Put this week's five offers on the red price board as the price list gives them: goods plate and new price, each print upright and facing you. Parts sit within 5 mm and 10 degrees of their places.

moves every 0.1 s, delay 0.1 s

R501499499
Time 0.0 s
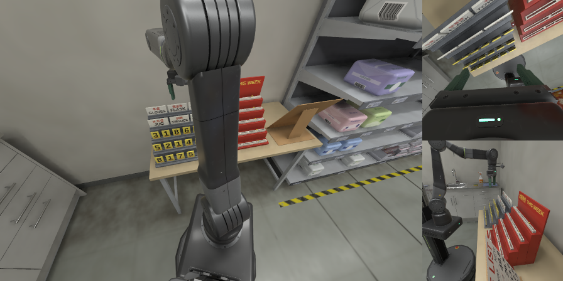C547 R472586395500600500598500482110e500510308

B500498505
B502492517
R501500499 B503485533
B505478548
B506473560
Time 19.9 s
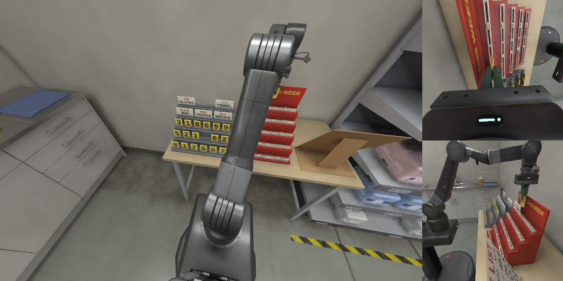C547 R586592425500600500483500401004e536529347

R505529500
R501523500
R499516499
R498508499
hold
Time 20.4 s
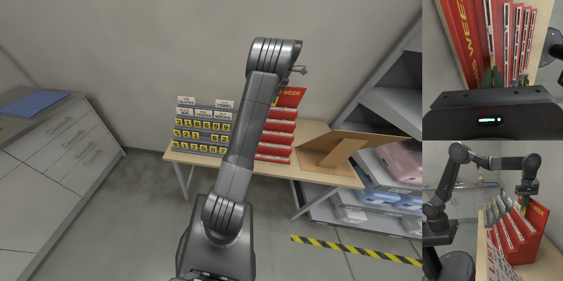C547 R588604425500600500483500401004e538531348

hold
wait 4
R498499500
hold
R499499499
hold
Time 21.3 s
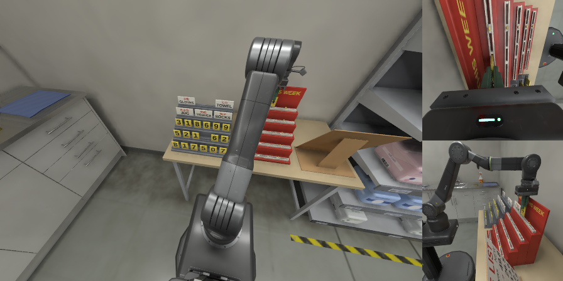C547 R587603425500600500483500401004e537531348

hold
R499501499
R499503499
R499504499
R499505499
R499505499
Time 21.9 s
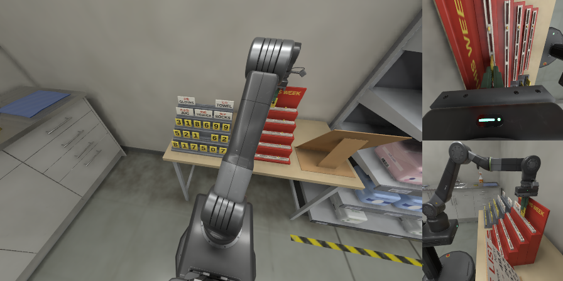C547 R587605425500600500483500401004e537531348

R499505499
R500504499
R500503499
R499502499500500500514
hold
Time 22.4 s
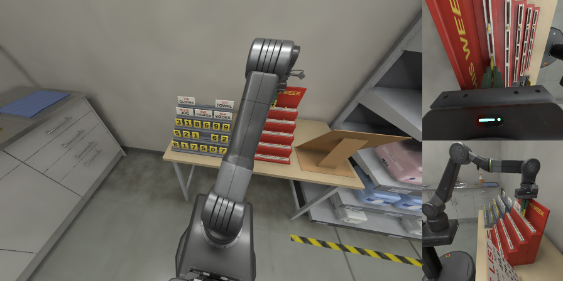C547 R587608425500600500483500401004e538531349

hold
hold
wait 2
R500492499
R499483499
R497473498
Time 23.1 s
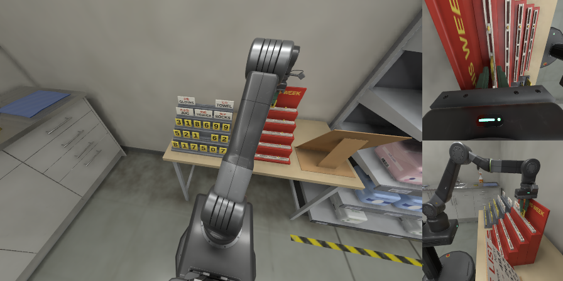C547 R587606425500600500483500401018e537531348

R494468497
R487471496
R478479493
R467490490
R458499488
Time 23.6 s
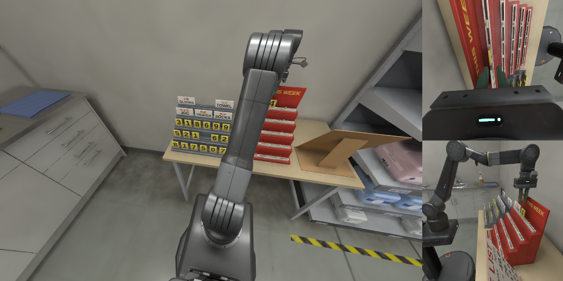C547 R580593423500600500483500401018e532525342

R452507487
R451513487
R451517487
R452519487
R453520487
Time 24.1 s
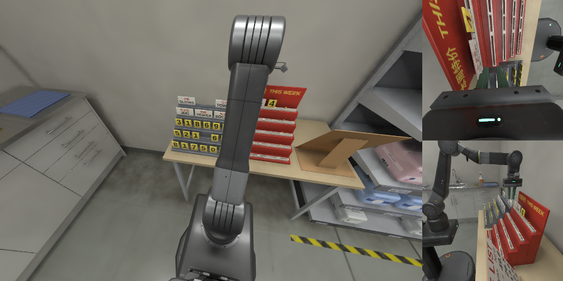C547 R555599417500600500483500401018e520518332

R454522487
R456526487
R458529488
R463533490
R470535491
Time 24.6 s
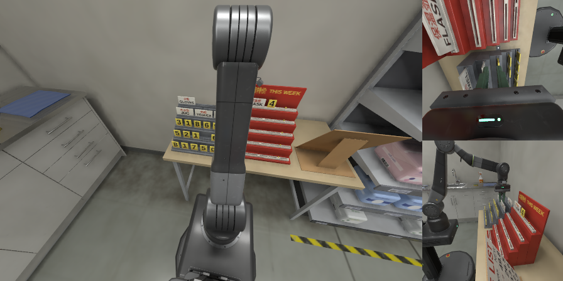C547 R531613411500600500483500401018e512516329

R480534493
R488530496
R494523498
R498516498
R500507499
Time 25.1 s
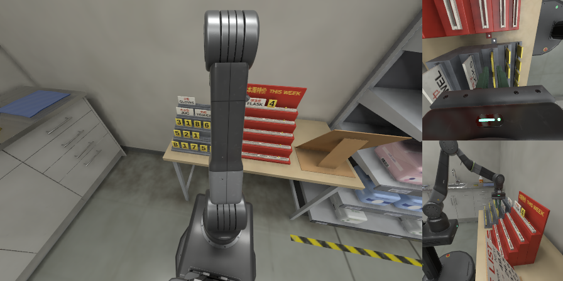C547 R523629409500600500483500401018e510518334

hold
R500499499
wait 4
R501500499
hold
hold
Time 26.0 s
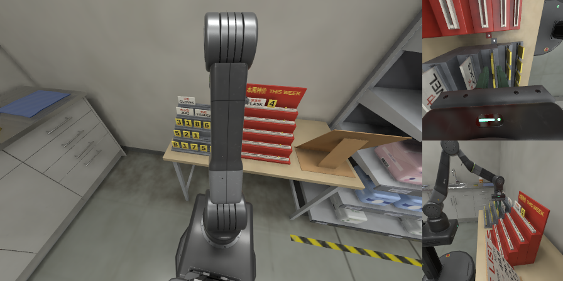C547 R524631409500600500483500401018e510518334

hold
R500506499
R500513499
R500516499
R500514499500500500482
R500509498
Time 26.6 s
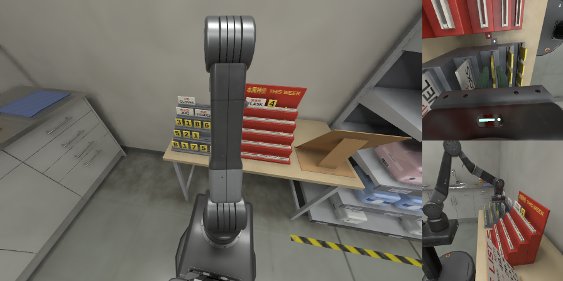C547 R524637409500600500483500401018e510520338

R500504499
hold
hold
hold
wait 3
R500491498
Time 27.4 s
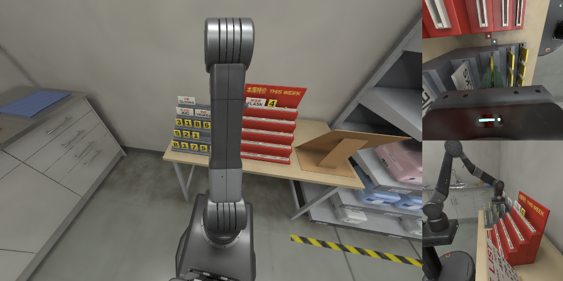C547 R524638409500600500483500401004e510521339

R500481498
R502468499
R507460501
R518456502
R529456504
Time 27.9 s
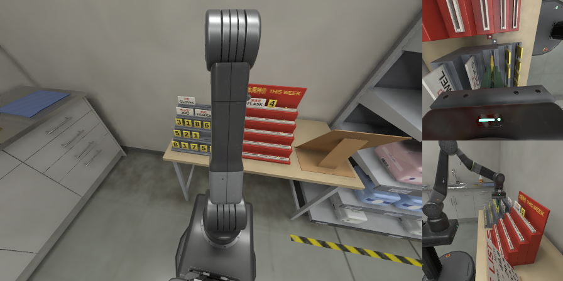C547 R527621409500600500483500401004e511516330

R537461506
R542466507
R546469508
R547470508
R547471508
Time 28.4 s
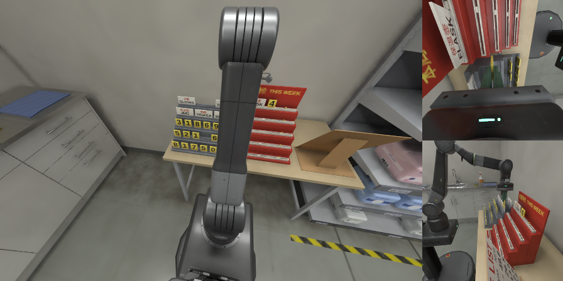C547 R550603414500600500483500401004e519517330

R547472507
R547471507
R547471507
R547472508
R546473508
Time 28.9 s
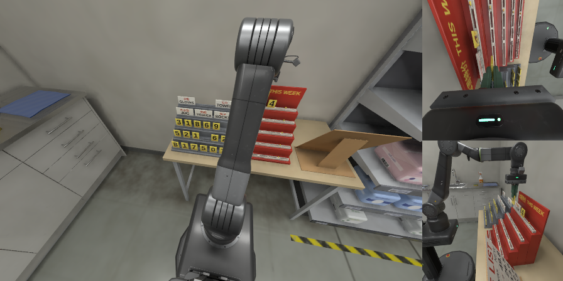C547 R575587418500600500483500401004e530522338

R543477507
R539484506
R533496505
R527509505
R521525504
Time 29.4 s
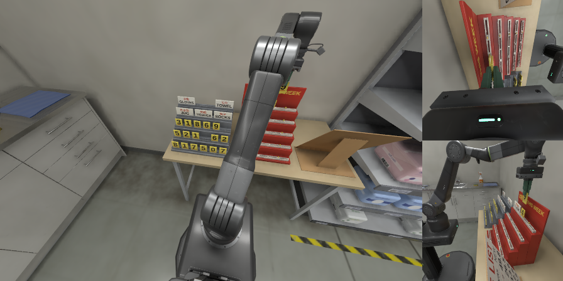C547 R595582422500600500483500401004e541531347

R515537502
R508539501
R503534500
R500525499
R499516499
